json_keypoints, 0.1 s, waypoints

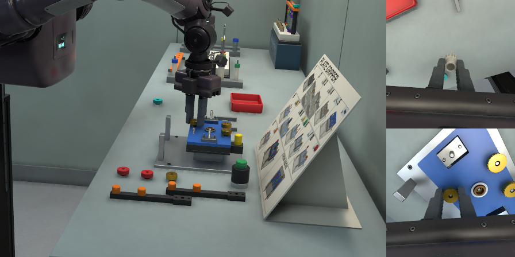R 486 -23 83, 0 0 -100, 88 -48 0, 23. L 441 305 182, 0 0 -100, -35 -94 0, 17. Base. Camera 652 -1411 525, -12 94 -32, 99 14 6
{"right": {"points": [485.7, -23.4, 203.2, 466.8, -13.0, 83.2, 505.0, -33.7, 83.3]}, "left": {"points": [441.5, 305.1, 302.4, 434.6, 287.4, 182.5, 447.6, 322.4, 182.4]}, "base": [0.0, 0.0, 0.000]}

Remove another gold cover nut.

{"right": {"points": [486.2, -23.7, 203.3, 476.7, -27.5, 83.3, 495.6, -19.6, 83.3]}, "left": {"points": [441.5, 304.9, 302.6, 437.8, 295.3, 182.6, 444.7, 314.1, 182.6]}, "base": [0.5, -0.5, 0.000]}
